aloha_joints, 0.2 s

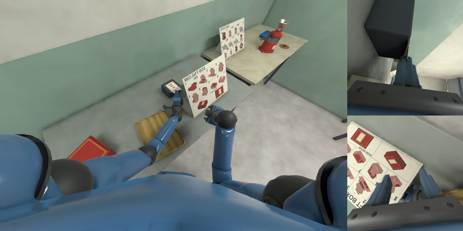R joints -5 -1 139 0 -98 -69, 494 -178 156, 64 6 -77, -75 28 -60, 60. L joints -26 21 62 -104 -29 16, 729 22 76, 100 4 0, 0 0 100, 0. Torso joints 595. Base. Camera 100 5 729, 54 4 -84, 7 -100 0
[-0.445, 0.358, 1.082, -1.816, -0.504, 0.277, 0.00, -0.094, -0.016, 2.421, -0.005, -1.708, -1.213, 0.64, 0.595, 0.000, 0.000, 0.000]

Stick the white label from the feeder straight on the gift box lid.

[-0.447, 0.343, 1.136, -1.747, -0.498, 0.198, 0.00, -0.095, -0.017, 2.423, -0.005, -1.708, -1.213, 0.64, 0.595, 0.000, 0.000, 0.000]
